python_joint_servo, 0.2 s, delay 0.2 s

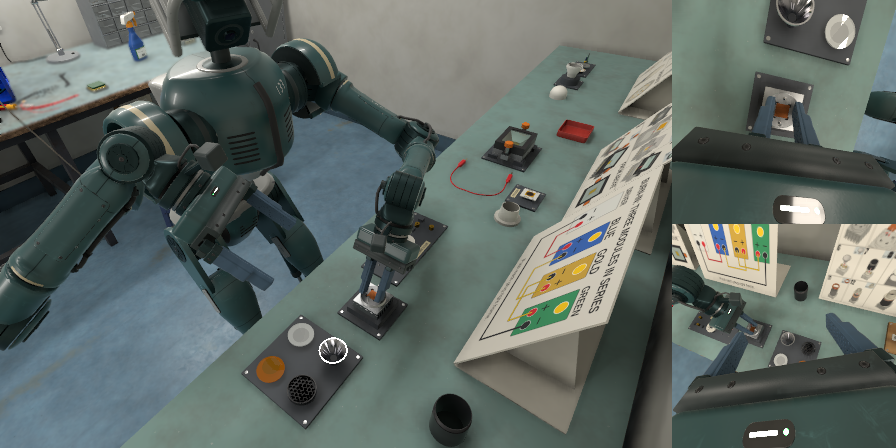R joints 45 70 -6 137 -96 85 25, 403 -247 295, 69 35 -64, 49 -87 5, 110. L joints 66 14 -68 91 -105 82 -20, 450 -70 63, -1 -42 -91, -100 1 1, 25. Torso joints 326. Base. Camera 714 -489 671, -48 58 -66, 79 62 -3
right.servo_j([0.784, 1.217, -0.097, 2.388, -1.669, 1.478, 0.428])
right.gripper.move(0.110)
left.servo_j([1.151, 0.240, -1.190, 1.588, -1.831, 1.424, -0.355])
left.gripper.move(0.025)
torso.move(0.326)
base.move(0.000, 0.000, 0.000)

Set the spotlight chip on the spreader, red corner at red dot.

right.servo_j([0.825, 1.199, -0.146, 2.395, -1.688, 1.502, 0.457])
right.gripper.move(0.070)
left.servo_j([1.195, 0.358, -1.130, 1.765, -1.804, 1.499, -0.164])
